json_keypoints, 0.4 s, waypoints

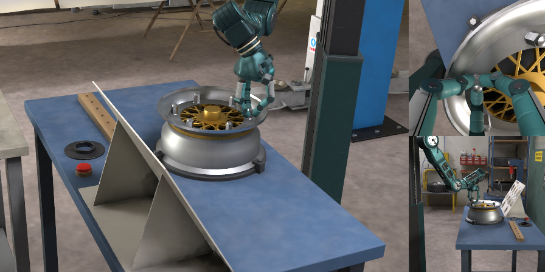R 162 439 130, 0 0 -100, 97 -24 0, 8, tips 0 -12 151, 11 6 151, -11 6 151. Base. Camera 264 2001 813, 1 -90 -44, -100 -3 4
{"arm": {"points": [161.6, 438.9, 250.0, 148.6, 442.6, 130.0, 175.7, 435.8, 130.1], "thumb": [0.0, -11.6, 150.7], "index": [10.6, 6.1, 151.4], "middle": [-11.2, 6.5, 151.0]}, "base": [0.0, 0.0, 0.000]}

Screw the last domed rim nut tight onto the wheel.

{"arm": {"points": [161.9, 438.9, 248.8, 148.3, 459.8, 128.7, 175.6, 417.3, 128.8], "thumb": [0.0, 16.3, 130.8], "index": [-25.4, -13.9, 118.4], "middle": [23.7, -13.5, 119.2]}, "base": [0.0, 0.0, 0.001]}
